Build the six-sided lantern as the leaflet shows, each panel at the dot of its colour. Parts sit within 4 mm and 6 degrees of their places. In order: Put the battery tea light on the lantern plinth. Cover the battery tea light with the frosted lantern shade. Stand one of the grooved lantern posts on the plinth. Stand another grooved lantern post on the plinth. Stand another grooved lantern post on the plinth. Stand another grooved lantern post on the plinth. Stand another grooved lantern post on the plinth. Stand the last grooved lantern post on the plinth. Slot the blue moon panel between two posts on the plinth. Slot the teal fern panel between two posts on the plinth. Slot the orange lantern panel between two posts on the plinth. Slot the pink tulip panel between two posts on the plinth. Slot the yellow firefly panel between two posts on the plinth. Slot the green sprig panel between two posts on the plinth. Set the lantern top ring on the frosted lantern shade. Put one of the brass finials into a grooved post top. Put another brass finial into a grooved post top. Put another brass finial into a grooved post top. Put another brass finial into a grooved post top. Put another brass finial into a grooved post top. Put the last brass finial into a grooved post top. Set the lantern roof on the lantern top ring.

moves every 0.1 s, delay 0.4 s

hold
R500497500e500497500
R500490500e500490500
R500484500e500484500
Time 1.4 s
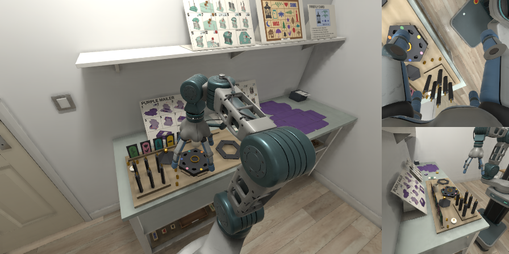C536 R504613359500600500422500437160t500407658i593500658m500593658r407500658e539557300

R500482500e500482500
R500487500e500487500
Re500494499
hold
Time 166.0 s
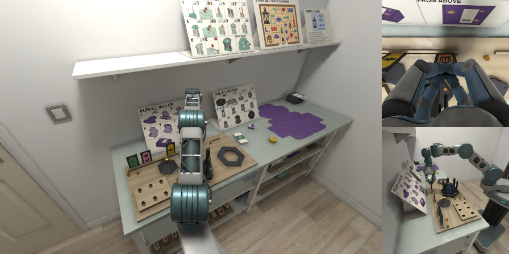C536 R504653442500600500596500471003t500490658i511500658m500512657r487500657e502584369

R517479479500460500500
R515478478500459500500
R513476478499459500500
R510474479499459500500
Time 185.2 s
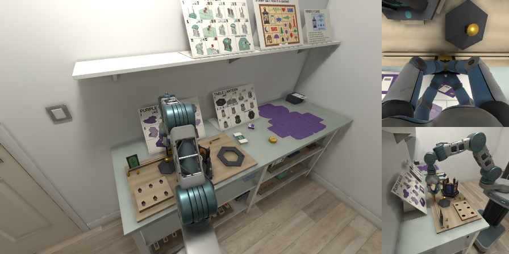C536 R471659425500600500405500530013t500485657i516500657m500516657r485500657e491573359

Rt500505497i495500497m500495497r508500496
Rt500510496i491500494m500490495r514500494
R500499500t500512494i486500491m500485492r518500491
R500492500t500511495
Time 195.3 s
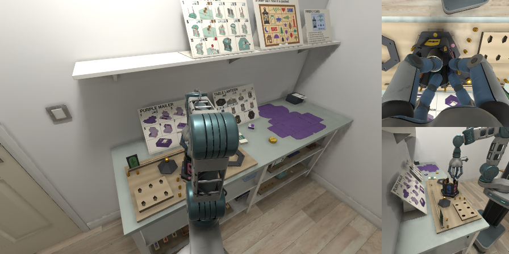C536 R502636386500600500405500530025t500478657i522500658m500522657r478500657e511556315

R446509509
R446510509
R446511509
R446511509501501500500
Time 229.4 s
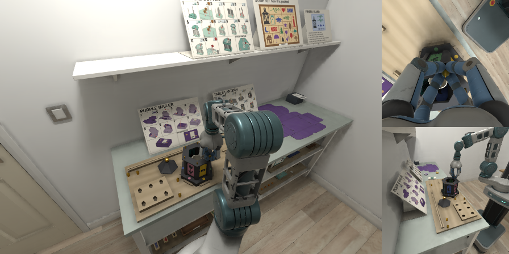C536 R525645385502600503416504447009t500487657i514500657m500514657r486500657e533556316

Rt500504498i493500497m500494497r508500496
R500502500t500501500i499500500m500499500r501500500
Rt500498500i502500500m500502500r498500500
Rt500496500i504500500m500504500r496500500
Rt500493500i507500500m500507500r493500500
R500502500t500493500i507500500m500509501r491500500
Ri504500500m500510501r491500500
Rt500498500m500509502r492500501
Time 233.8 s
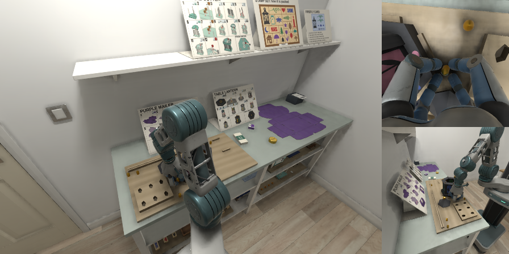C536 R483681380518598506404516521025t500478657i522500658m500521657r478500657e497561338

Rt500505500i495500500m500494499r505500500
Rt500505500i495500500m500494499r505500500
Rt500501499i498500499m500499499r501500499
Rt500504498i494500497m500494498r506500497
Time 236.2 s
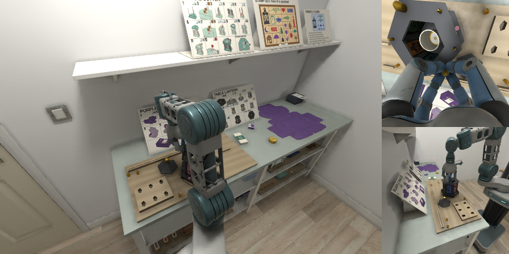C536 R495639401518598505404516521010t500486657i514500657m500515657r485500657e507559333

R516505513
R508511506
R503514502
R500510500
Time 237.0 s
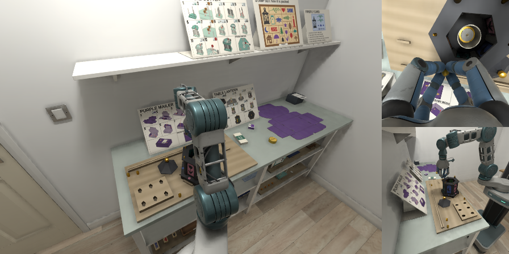C536 R510640413518598505404517521010t500486657i514500657m500515657r485500657e511562342

R499501498
R499503497
R500504498
R500504500
R500505500
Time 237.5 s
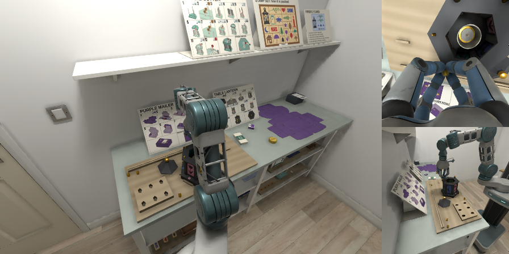C536 R510641413518598506404517521010t500486657i514500657m500515657r485500657e511561342

R500505500
R500505500
R500504500
R500504500
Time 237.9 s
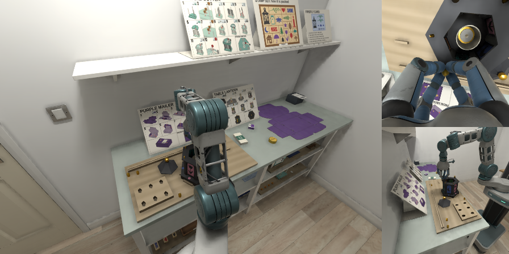C536 R510642413518598506404517521010t500486657i514500657m500515657r485500657e511561341

R500503500
hold
hold
R500502500t500504498i494500497m500494497r506500497
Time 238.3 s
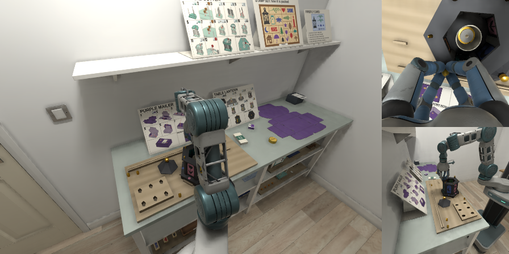C536 R510645412518598506404517521010t500486657i514500657m500515657r485500657e511561342

Rt500501500i500500501m500501500r499500500
Rt500498500i502500500m500502500r498500500
R500500500t500496500i504500500m500505500r496500500
R498492499t500493499i508500499m500508500r494500499
R496484498t500493500i508500500m500508501r494500500
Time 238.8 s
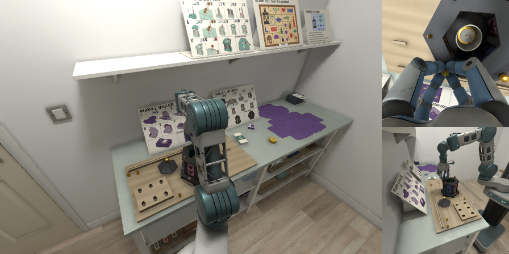C536 R510645413518598506404517521010t500486657i514500657m500515657r485500657e511562342

R494478495t500496500i505500500m500504500r497500500
R492478490500501501500i501500500m500501500
R488485481500504502500m500499500
R484494471500507503500
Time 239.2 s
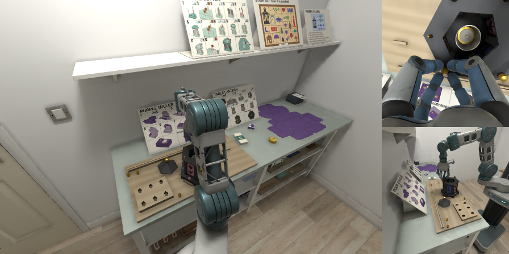C536 R510643412518598506404517521021t500480657i519500657m500520657r480500657e511561341

R482502461499509504500
R481507455499511505500e515493467
R481510452499513506500
R483512452499513506500
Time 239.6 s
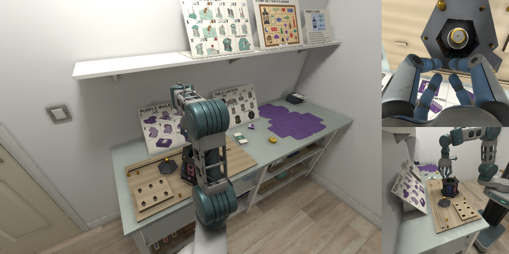C536 R505635406516598506404514525026t500478658i522500657m500523657r478500657e511559337

R484516453499513506500
R485520454498513506500
R487525457497513506500
R489531460497512506500
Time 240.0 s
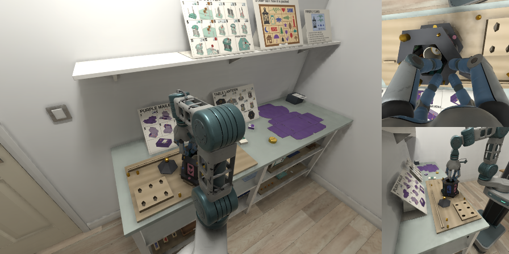C536 R496639385509599504410507543025t500478658i522500657m500522657r478500657e517556319

R491538466498510505500
R493542473499506503500e503499505
R495545481e503497523
R499544488499501501500e500497532
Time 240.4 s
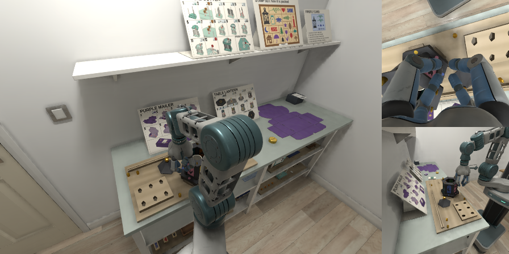C536 R490650367502600501419501559025t500478658i522500657m500522657r478500657e521557308

R500534494e496500528
R500522498e494501519
R500511500e497501509
hold
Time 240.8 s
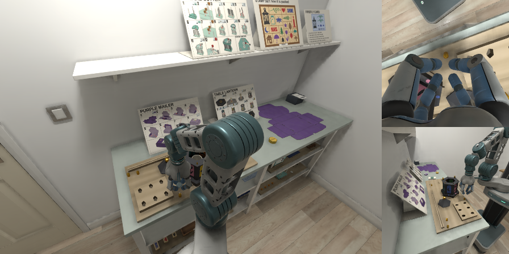C536 R488666358500600500422500563025t500478658i522500657m500522657r478500657e522556312

R500500500
hold
R500501500
R499508501
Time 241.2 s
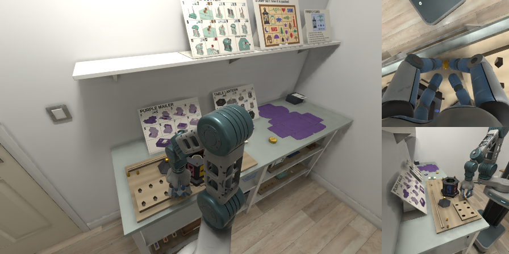C536 R488674357500600499423500563025t500478658i522500657m500522657r478500657e520556320

R499516501e492503515
R499518501e492505516
R500515500e494505512
R499508500
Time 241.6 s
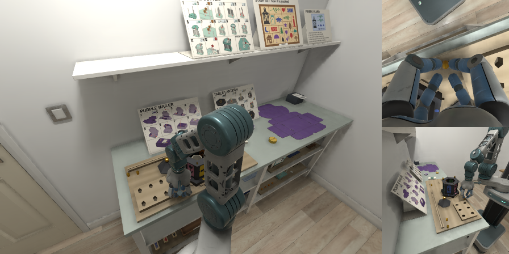C536 R488675358499600499423500563025t500478658i522500657m500522657r478500657e520556320

hold
hold
hold
Rt500505500i495500500m500495500r505500500
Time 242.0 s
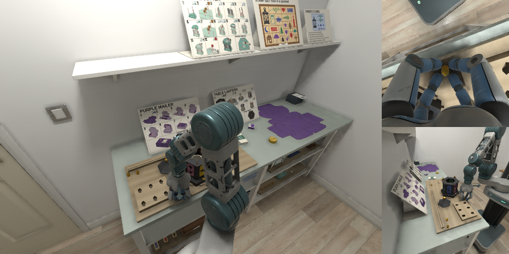C536 R487681358500600499423500563025t500478658i522500657m500522657r478500657e516558326

hold
Rt500505500m500495500r505500500
Rt500505500i495500500m500495500r505500500
Rt500505500i495500500m500495500r505500500
Rt500505500i495500500m500495500r505500500
Rt500502499i498500499m500498499r502500499
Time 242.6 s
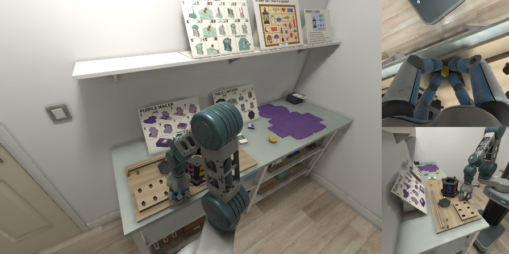C536 R487682358499600499423500563019t500481658i519500657m500519658r481500657e516558327

Rt500504497i494500496m500493496r506500496
Rt500507496i490500494m500489494r511500494
Rt500508495i488500493m500487493r513500493
R500496500t500508496i489500494r512500494
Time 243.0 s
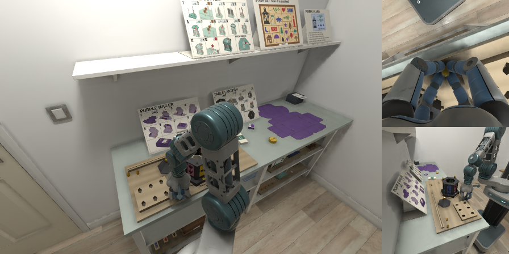C536 R487681358499600499423500563011t500485658i515500658m500516658r485500658e516558327

R500488500
R501478501e520497486
R502467501e528497481
R506459503e530497479
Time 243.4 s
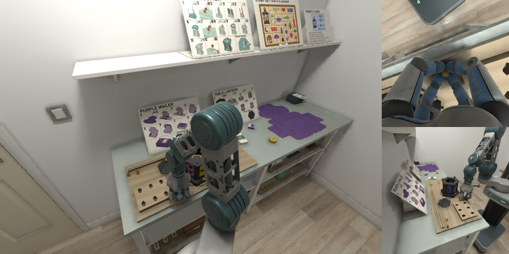C536 R487682358499600499423500563009t500486657i514500657m500514657r486500657e516558327

R510455507e528497478
R516456513e524498481
R521458518
R524461522
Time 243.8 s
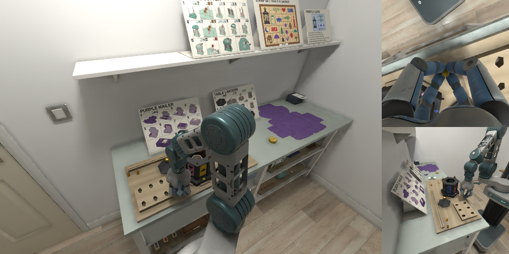C536 R488673358499600500423500563009t500486657i514500657m500514657r486500657e523557321

R525463524
R525466525
R524470524
R520480521
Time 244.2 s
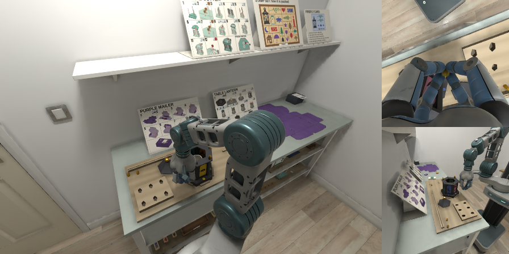C536 R495652364499600500423499563009t500486657i514500657m500514657r486500657e535556311

R515492516
R509503510
R504510505
R501511501
